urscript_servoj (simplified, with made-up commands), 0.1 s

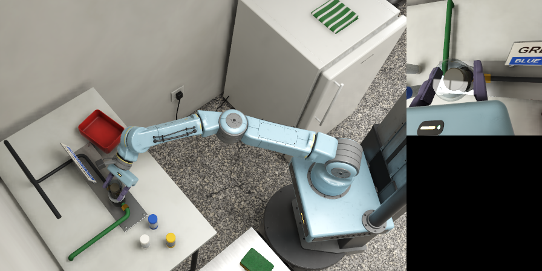R joints 25 83 87 38 143 -59 -24, 877 0 111, 58 53 -62, 67 -74 0, 58. Torso joints 460. Base. Camera 707 643 1583, -11 -48 -87, -99 13 5
servoj([0.4357, 1.4407, 1.5174, 0.6554, 2.4933, -1.0286, -0.4168])
rq_move(50)
set_torso([0.460])
set_base([0.000, 0.000, 0.0000])

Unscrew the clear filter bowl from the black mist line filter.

servoj([0.4746, 1.4146, 1.4537, 0.7601, 2.4295, -0.9111, -0.3104])
rq_move(21)
set_base([0.000, 0.000, 0.0001])
